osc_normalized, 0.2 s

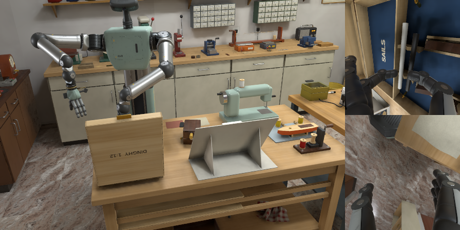R 423 -303 950, 1 1 -100, 71 71 1, 126, tips 0 -75 145, 23 74 147, 0 74 147, -23 74 147. L 703 74 842, 55 15 -82, -79 -22 -57, 18, tips 0 19 129, 23 -97 134, 0 -17 131, -23 -99 132. Base. Camera 2086 439 1675, -91 -8 -41, -6 100 -4

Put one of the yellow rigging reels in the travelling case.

[0.000, 0.000, 0.000, 0.000, 0.000, 0.000, -1.00, 0.000, 0.000, 0.000, 0.000, 0.000, 0.000, 0.000, 0.000, 0.000, 0.000, 0.000, 0.000, 0.003, 0.001, 0.143, 0.000, 0.000, 0.000, 0.72, 0.000, 0.000, 0.000, 0.000, -0.009, -0.007, 0.000, 0.000, 0.000, 0.000, 0.000, 0.000, 0.000, 0.000, 0.000]
